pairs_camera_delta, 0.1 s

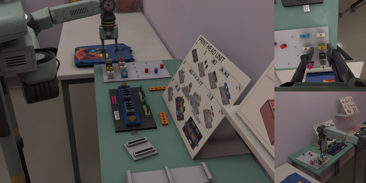R -127 -164 1465, 2 89 46, -100 4 -4, 40. Base. Camera 644, -1 -88 -47

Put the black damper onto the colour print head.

position x=-8 y=-13 z=+38 rotation rx=+0.4 ry=-4.5 rz=-2.3 | base forward=+0 left=+0 turn_left=+0.0
